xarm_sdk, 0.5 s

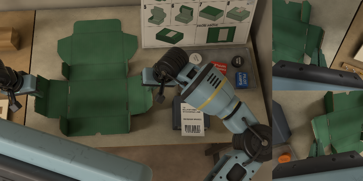R 536 -226 83, 0 27 -96, -2 96 27, 2. L 529 166 82, 1 -27 -96, -2 96 -27, 2. Base. Camera 213 -177 978, 33 0 -94, -4 -100 -1
right.set_servo_cartesian([535.9, -225.9, 83.2, 164.1, 0.3, -179.1])
right.set_gripper_position(16)
left.set_servo_cartesian([528.5, 165.9, 82.3, -164.5, 0.5, -178.8])
left.set_gripper_position(16)
base.move(0.0, 0.0, 0.0)

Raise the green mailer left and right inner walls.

right.set_servo_cartesian([533.6, -173.3, 120.4, 178.9, 0.1, -178.6])
right.set_gripper_position(0)
left.set_servo_cartesian([530.6, 112.3, 120.3, -179.1, 0.4, -179.0])
left.set_gripper_position(1)
base.move(-0.1, 0.0, 0.0)
